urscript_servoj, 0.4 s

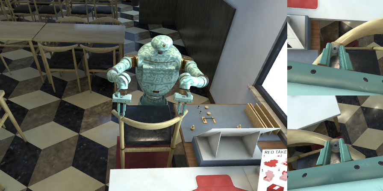R joints 112 27 -66 57 100 -110 -117, 741 -257 1078, 50 -2 -86, -3 -100 0, 20. L joints 109 16 -62 66 101 -116 -105, 708 120 1078, 50 -6 -86, -11 -99 0, 19. Torso joints 208. Base. Camera 1622 -142 1976, -76 2 -65, -2 100 5
servoj([1.9468, 0.4630, -1.1463, 1.0004, 1.7449, -1.9132, -2.0423]) # right
rq_move(208) # right
servoj([1.9059, 0.2838, -1.0856, 1.1493, 1.7602, -2.0318, -1.8305]) # left
rq_move(211) # left
set_torso([0.208])
set_base([0.000, 0.000, 0.0000])

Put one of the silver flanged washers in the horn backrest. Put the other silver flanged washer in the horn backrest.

servoj([1.9472, 0.4631, -1.1461, 0.9998, 1.7461, -1.9145, -2.0424]) # right
rq_move(180) # right
servoj([1.9066, 0.2831, -1.0857, 1.1485, 1.7613, -2.0328, -1.8300]) # left
rq_move(180) # left
set_base([0.000, 0.000, -0.0001])
